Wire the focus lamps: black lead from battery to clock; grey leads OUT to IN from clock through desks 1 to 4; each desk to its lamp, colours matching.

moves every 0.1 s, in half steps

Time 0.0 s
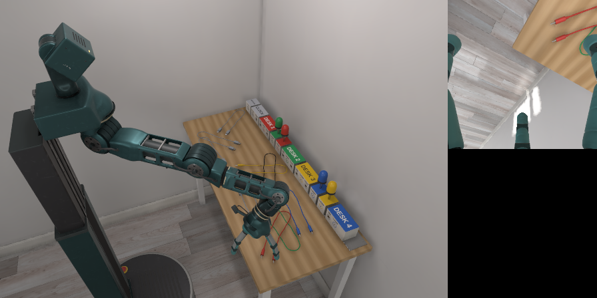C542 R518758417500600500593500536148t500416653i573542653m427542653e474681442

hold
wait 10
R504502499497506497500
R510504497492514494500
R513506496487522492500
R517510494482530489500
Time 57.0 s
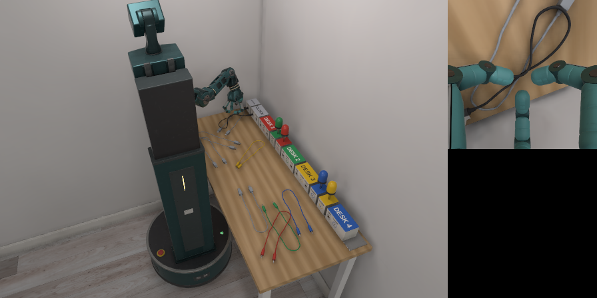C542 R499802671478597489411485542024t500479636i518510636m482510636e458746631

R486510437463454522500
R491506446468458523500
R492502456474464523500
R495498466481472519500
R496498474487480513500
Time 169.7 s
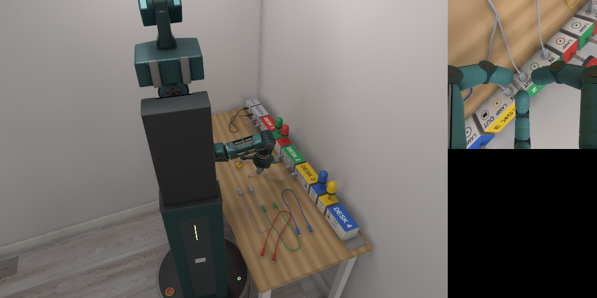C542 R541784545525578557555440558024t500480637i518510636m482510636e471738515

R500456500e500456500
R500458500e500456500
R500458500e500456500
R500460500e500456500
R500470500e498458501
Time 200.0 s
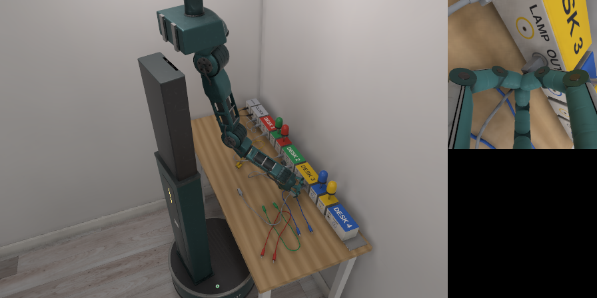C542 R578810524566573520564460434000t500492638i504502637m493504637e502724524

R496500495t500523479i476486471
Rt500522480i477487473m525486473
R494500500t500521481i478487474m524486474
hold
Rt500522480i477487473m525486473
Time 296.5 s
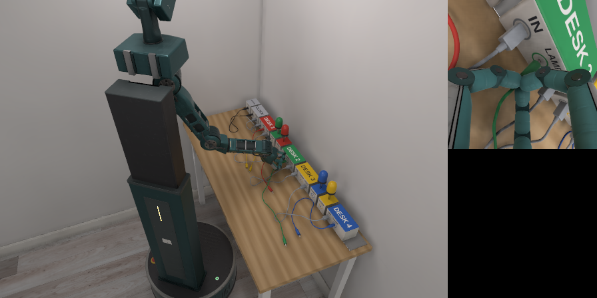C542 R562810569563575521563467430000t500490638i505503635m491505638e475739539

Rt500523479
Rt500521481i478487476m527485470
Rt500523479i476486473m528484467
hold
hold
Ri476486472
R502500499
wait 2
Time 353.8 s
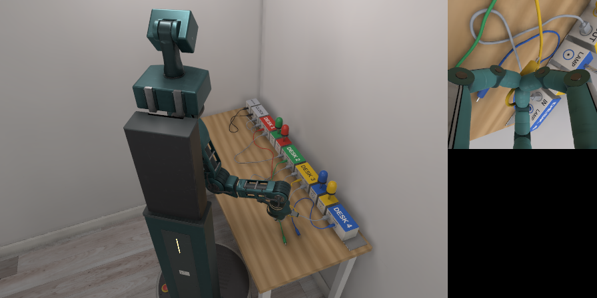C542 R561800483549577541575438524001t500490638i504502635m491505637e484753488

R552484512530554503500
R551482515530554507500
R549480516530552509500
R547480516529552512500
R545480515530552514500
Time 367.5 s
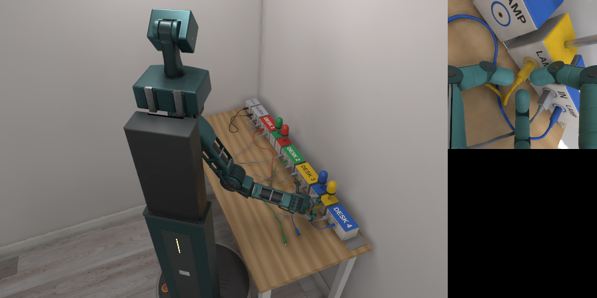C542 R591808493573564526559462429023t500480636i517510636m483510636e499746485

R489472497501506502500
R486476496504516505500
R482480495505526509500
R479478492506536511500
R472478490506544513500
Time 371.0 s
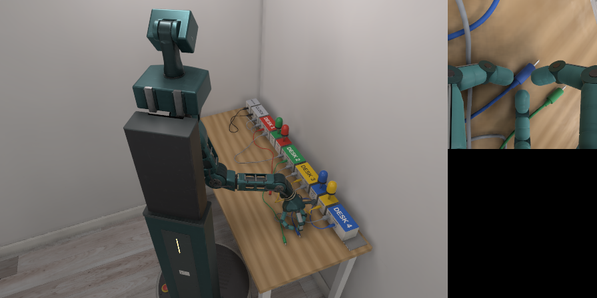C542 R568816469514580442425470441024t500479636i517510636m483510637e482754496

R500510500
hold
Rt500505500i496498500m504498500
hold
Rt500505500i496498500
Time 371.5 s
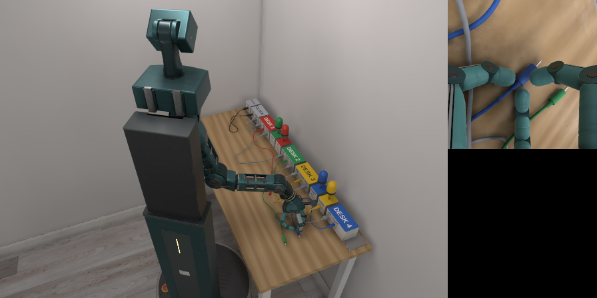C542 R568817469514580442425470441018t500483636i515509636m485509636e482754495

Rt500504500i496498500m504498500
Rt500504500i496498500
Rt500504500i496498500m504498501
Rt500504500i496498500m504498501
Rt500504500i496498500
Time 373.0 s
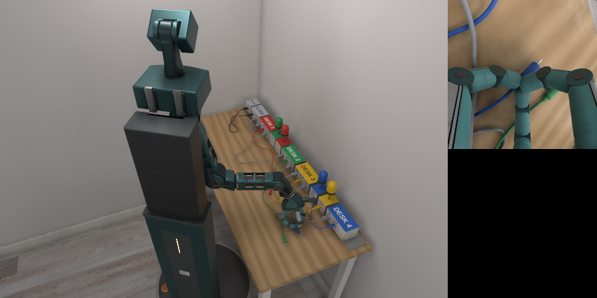C542 R567813470514580442425470441001t500490637i505503634m490506637e480754496

R484464522t500509494i493496495m511493491
R484468522
R488478516t500510493i492495494m513493490
R494488508
Rt500511492i491495493m514492489
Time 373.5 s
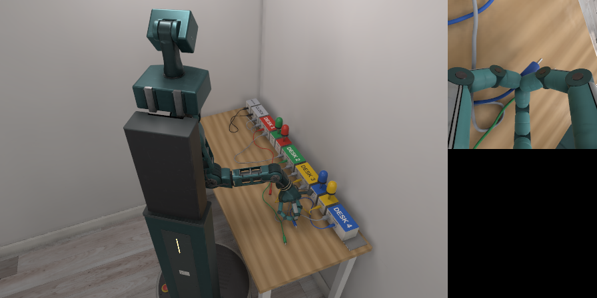C542 R564806475514580442425470441001t500490637i505503634m491505637e476755497

R500500500i490494492m515491488
Rt500512491i489494491m516491487
R501498502500496500500
R501492504500490500500t500514490i488493490m517490485
R503486510501480497500
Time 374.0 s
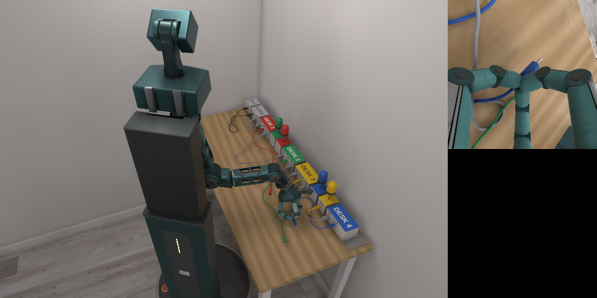C542 R564806475516580442427470439001t500490637i504502634m491505638e476755497

R505482515501470497500t500515489i487492488m518490484
R507478521503460497500t500515488i486492487m519489483
R509478527503454497500t500516488m520489482
R510478532503448497500t500516487i485491486m520488481
R512480536503446497500i484491485m521488480
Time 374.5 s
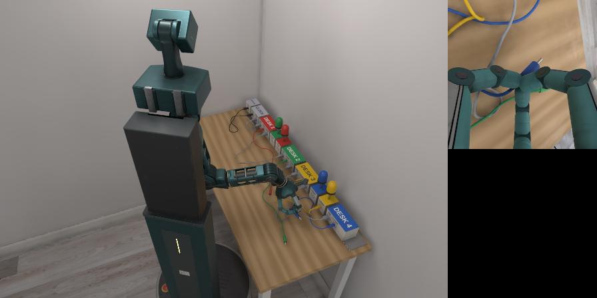C542 R566801481535580452449473418000t500490638i504502635m491505638e471756496

R512480538503444497500t500517486i484491484m521488479
R512482538501444496500i483490484m522487479
R514482537501442496500t500518485i483490483m522487478
R514482537499440496500i482490482m523487477
R514484537498440494500t500519484m523486476
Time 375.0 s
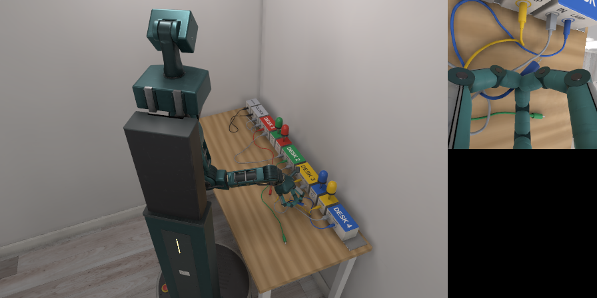C542 R570796491556579477495475403000t500490638i504502635m491505638e472756495

R514484537498440494500i481489480m524486475
R514486537496440495500t500520483
R516486537496440493500i480489479m525486474
R515492533496446493500t500521482m525485473
R515496527496452493500t500521481i480488478m526485472
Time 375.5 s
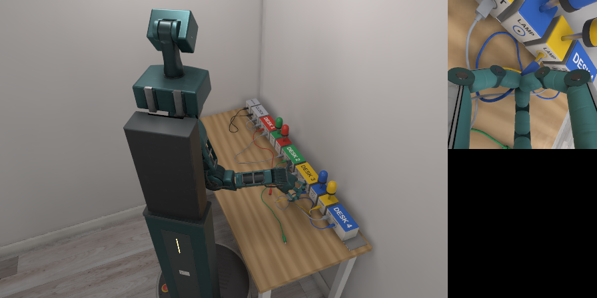C542 R574792503565575511547471417000t500490638i504502635m491505638e481754493

R514500518496460495500i479488477m526485471
R513502513496470495500i480488478m526485472
R507502508497482497500t500518485i483490483m522487478
hold
hold
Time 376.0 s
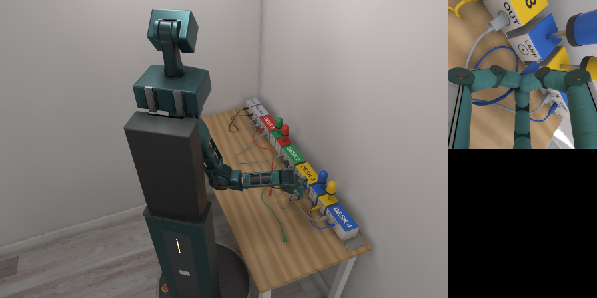C542 R577792507564573524564466431000t500490638i504502635m491505638e487752492

R500500500
hold
hold
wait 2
R495522497
R491544497
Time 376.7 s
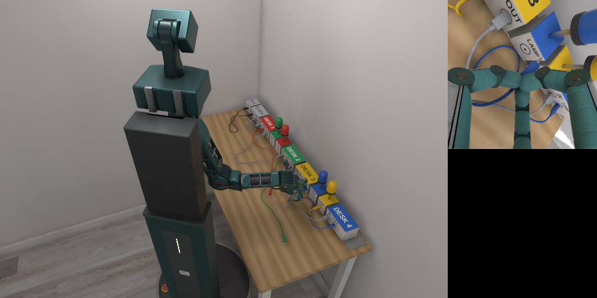C542 R576795506564573523564466431000t500490638i504502635m491505638e486752492

R488558495
R488556495
R488556495
R489550497
R493532498
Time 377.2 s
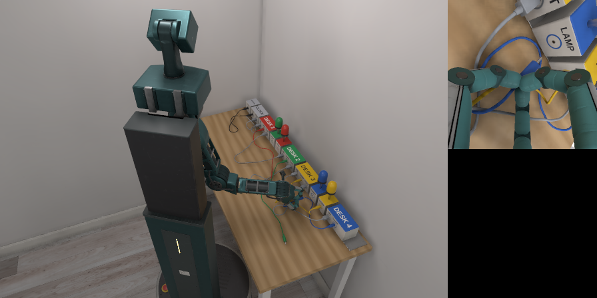C542 R574808505564573524564467431000t500490638i504502635m491505638e484753492

R497512499
hold
hold
hold
hold
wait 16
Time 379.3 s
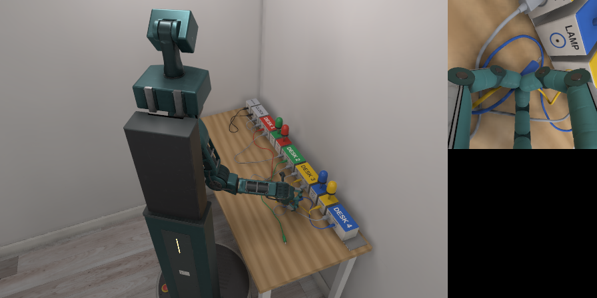C542 R573810505564573523564466431000t500490638i504502635m491505638e484753492

R512500505498502501500
R524498509
R532498513499502503500
R533498512499502503500
R529500512
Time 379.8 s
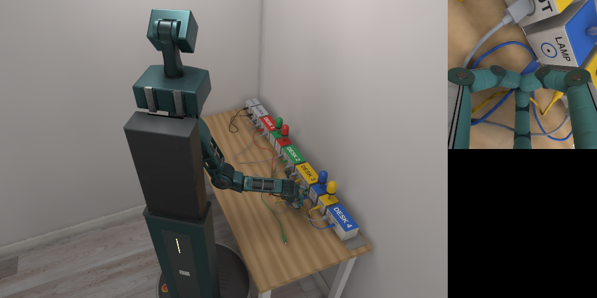C542 R580810508563575521563466430000t500490638i504502635m491505638e489751492

R523500507
R517498507
R514498506
R512500505
R512500505
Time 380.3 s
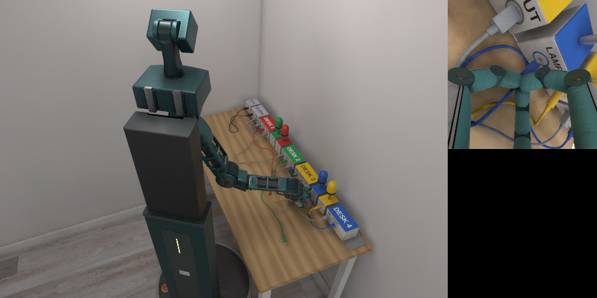C542 R584810509563575521563467430000t500490638i504502635m491505638e494749492

Rt500519484i482489481m524486476
Rt500521482i480488478m526485473
R504500501t500523479i478487474m527484468
Rt500524478i477487473m528484467
hold
hold
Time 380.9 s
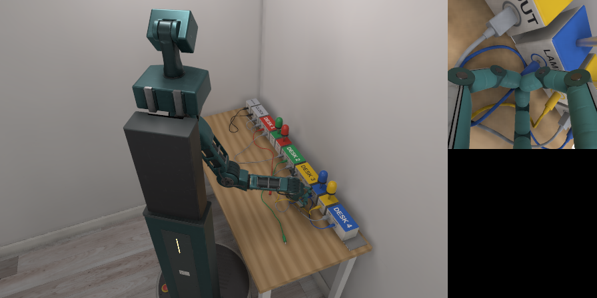C542 R585810509563575521563466430000t500490638i504502635m491505638e495749492

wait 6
R500500500
hold
Rt500522480i478487476m527484470
Rt500519484i482489481m524486476
Rt500518485i483490483m522487478
R501500502
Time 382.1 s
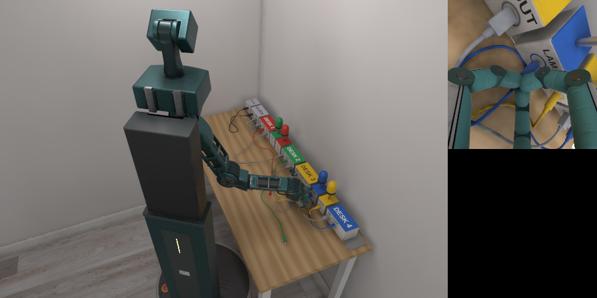C542 R585809509563575521563466430000t500490638i504502635m491505638e495749492

R508498504
R514496506
R521494508t500520483i480489479m525486474
R526492508t500522480i478488476m527485470
R528494510t500524478i477486473m528484467
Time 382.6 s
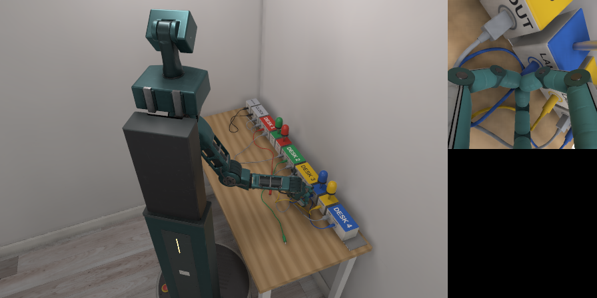C542 R586809510562576521564467430000t500490638i504502635m491505638e497748493

R531490511
R533490510
R531490511
R524492509
R516496505
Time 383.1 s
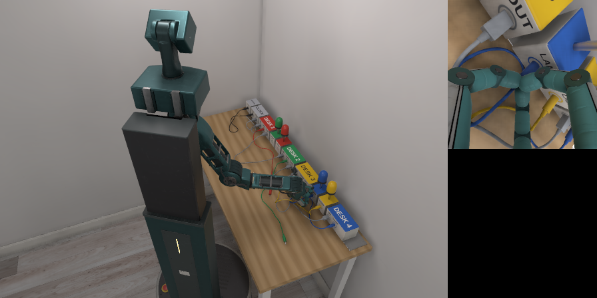C542 R586809510562576521564467430000t500490638i504502634m491505638e498747493

R509498503
R503502501
R501502502
hold
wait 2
Rt500518484i483490482m522487476
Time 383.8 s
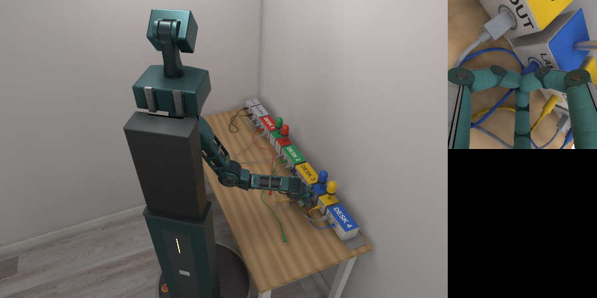C542 R586810510563575521563466430000t500490638i504502635m491505638e496748493

Rt500506493i497498494m509495490
Rt500496498i507504501m498501497
Rt500495499i509505502m496502498
Rm495503499
Ri506504503
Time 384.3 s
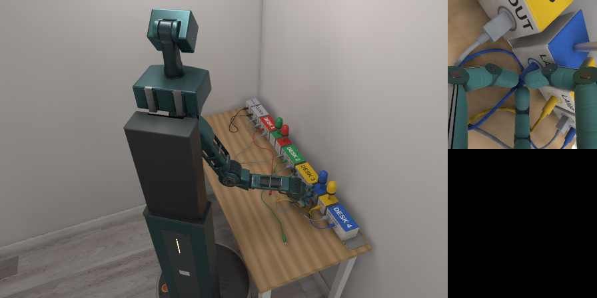C542 R586810510563575521563466430012t500485636i512507636m487507636e497748493

Ri502501501m499501501
R499500498t500497500i503502501m498501501
R499496498t500495500i505503500m496502501
R497488497t500495500
R493478498
R489472497500502500500
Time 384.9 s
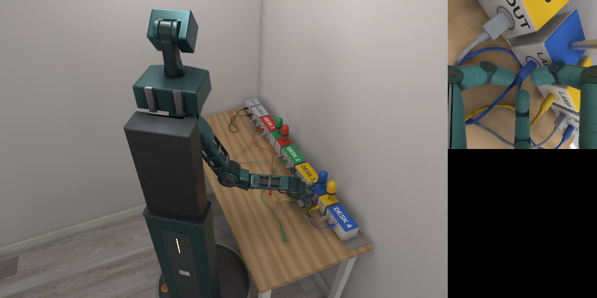C542 R586807510563575521563466430023t500480637i517510636m483510637e495749493

R485474492503512503500
R481480487506524504500
R474484479509538508500
R465484471509548510500
R459484465508554510500
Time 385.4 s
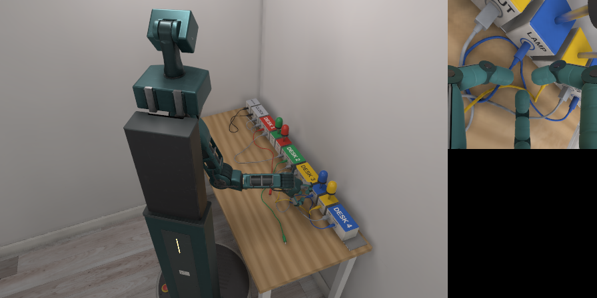C542 R581802506563577512549472417024t500480636i518510636m482510637e486752493

R456486462507558508500
R455490460507560508500
R455496458504560507500
R457498457502560508500
R457500457500560506500
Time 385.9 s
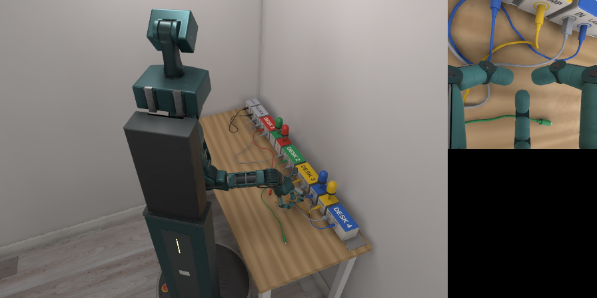C542 R568800493554582481497480402024t500480636i518510636m482510637e471756495

R456500455500560506500
R459502457497558505500
R459504457497558505500
R459504457497558505500
R462504455496560506500
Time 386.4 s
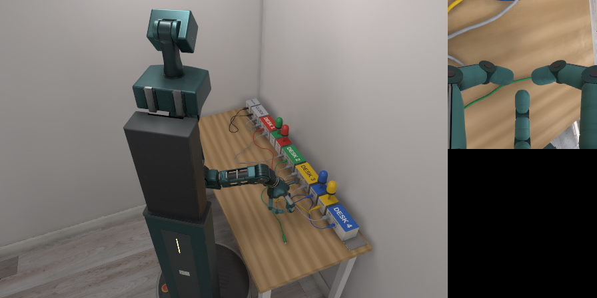C542 R556800481533584456449477417024t500480636i518510636m482510637e463757496

R466508459495558504500
R471510463495552504500
R477510468495544504500
R486508475497536503500
R490508482497526503500
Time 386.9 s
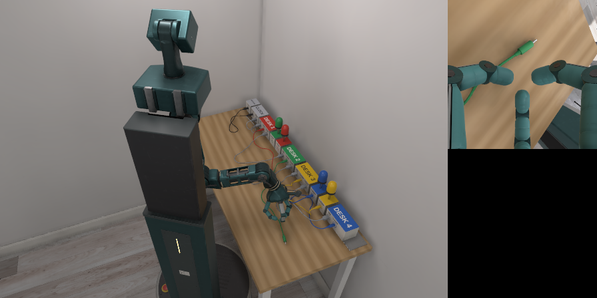C542 R549802471508582444420472447024t500480636i518510636m482510637e464757496

R497504490498514501500
hold
hold
R505508488498500501500
R513518475
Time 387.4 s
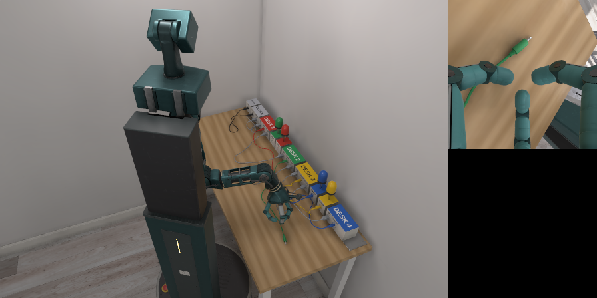C542 R548803470504582443416472453024t500480636i518510636m482510637e465756496

R519530467496500499500
R519540467496500499500
R516544472496500499500
R510542480
R505534490
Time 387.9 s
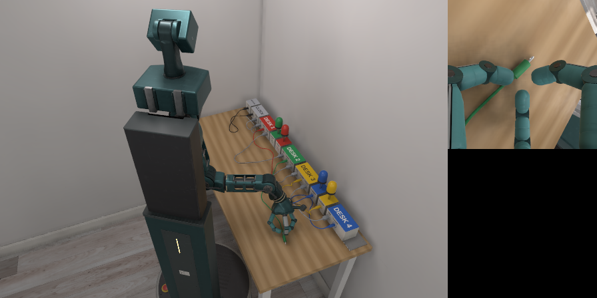C542 R553813462504580440416470454024t500480636i518510636m482510637e470756495

R503524495
R501516497
R500512500
hold
hold
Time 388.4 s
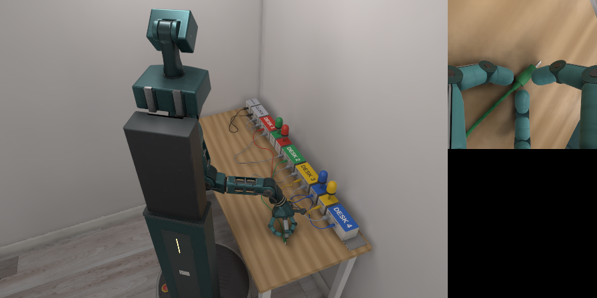C542 R553817461504580440416470454024t500480636i518510636m483510636e471756495

R500506500
Rt500504500i498499500m502499500
Rt500506500i496498500m504498500
hold
Rt500505500i496497500m504498501
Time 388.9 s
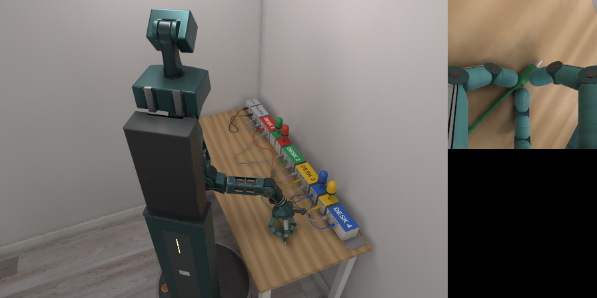C542 R553817461504580440416470454015t500485636i515509637m486508636e471756495

Rt500504500i496497500m504498501
Rt500504500i496497500
Rt500504500i496497500m504498500
Rt500504500i495497500m504498500
Rt500500499i499500499m501499499
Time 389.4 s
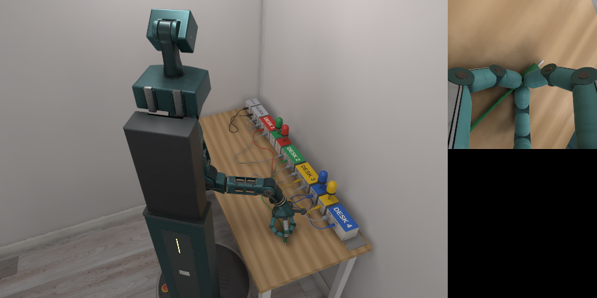C542 R553817461504580440416470454007t500490638i510506637m489506638e471756495

Rt500507494i491495493m510494492
Rt500504496i494497495m507496494
Ri496498498
R500502500t500505496i497498499m507496495
R500498500
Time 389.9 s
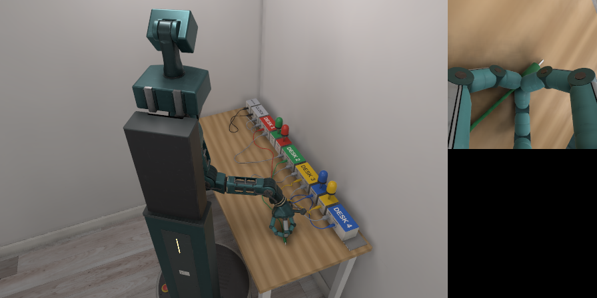C542 R553817461504580440416470454002t500490636i506503633m490506636e471756495

R500492500t500506496i496498498m508495494
R497482505t500507495i495497497m509495493
R493474511t500508495m510494493
R489466518i494497496m510494492
R487462523t500509494m511494491
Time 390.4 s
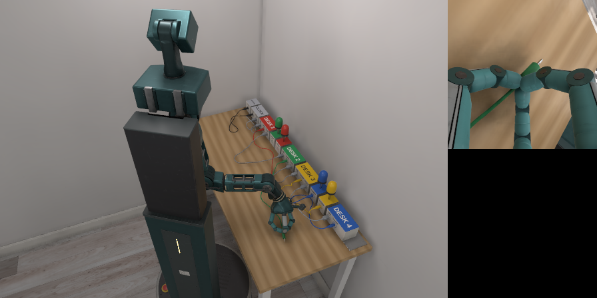C542 R552812463504580440416470454002t500490637i505503633m490506637e469756496

R487466525i493496495m512493491
R490472522t500510493i492496494m513493490
R494482514
Rt500511492i491495493m514492489
R500500500t500512491i491495492m515492487
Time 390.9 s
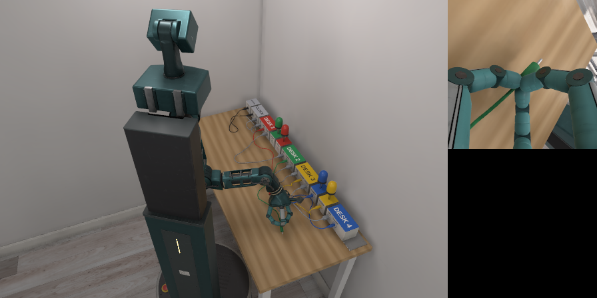C542 R550806468504580440416470454001t500490637i505503634m490505637e466756496

Ri490494492m515491487
Rt500513491i489494491m516491486
hold
R494498506501496502500t500514490i488493490m517490485
R482492516499490504500t500515489i487493489m518490484
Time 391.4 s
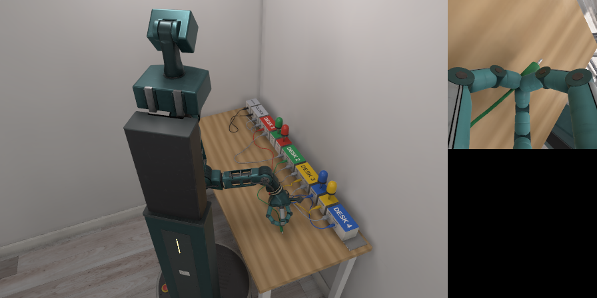C542 R549806468505580440417469453001t500490637i504503634m491505637e466756496

R464488533498482507500
R448484548499474509500t500516488i486492487m519489482
R433482566501468510500
R425482581502464512500t500517486i485491485m520488480
R423486592504460513500m521488480
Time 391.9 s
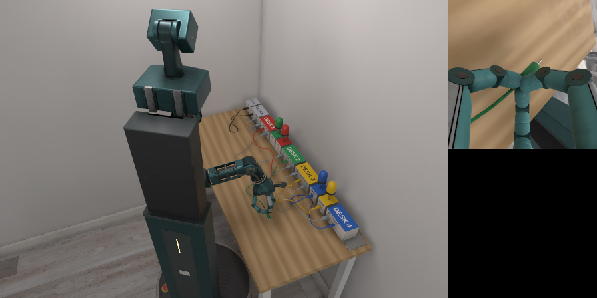C542 R534802484514581443436463433001t500490637i504503634m491505637e451756496

R427488599506458513500t500518486i484491484m522488479
R435488603508458512500t500518485m522487478
R442486607508458510500t500519485i483490483
R452488610509458508500t500519484i483490482m523487476
R459488614511456507500t500520484i482490482
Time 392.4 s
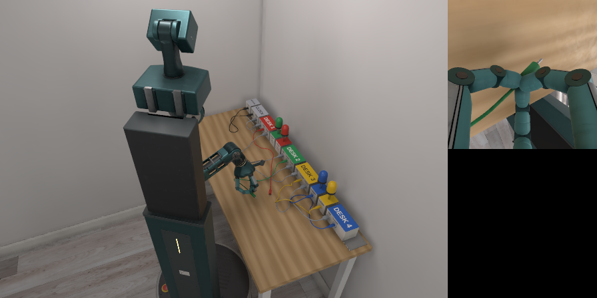C542 R519798512527585456470464412000t500490637i504502634m491505638e443754487

R469488617512456505500t500520483i482489481m524486475
R476488621513456502500i481489480m524486474
R486490624513456500500t500521482i481489479m525486473
R500490628512456498500
R512490628513458494500t500522481i480488478m526485472
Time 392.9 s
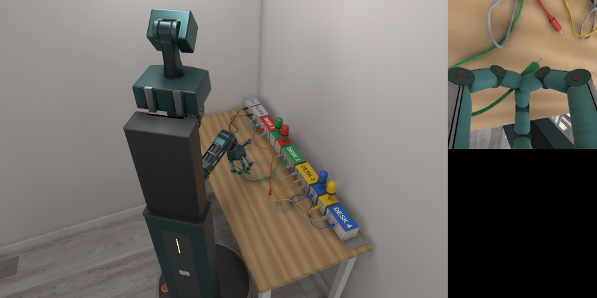C542 R515796545541588478507473404000t500490638i504502634m491505638e453756488

R524488627511460490500
R532488624509460489500t500523480i479488476m527485470
R538488622507460489500
R541490619506460487500t500524478i478487474m528484468
R545492618506460486500
